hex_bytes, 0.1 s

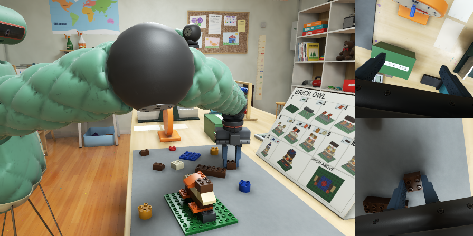R 180 332 769, 0 100 0, 100 0 0, 30. L 70 64 1205, 0 100 0, -26 0 97, 110. Camera 358, 0 22 98, 100 1 0

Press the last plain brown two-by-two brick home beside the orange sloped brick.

7FA7FD79F800800800FFF7FC800803800800800000
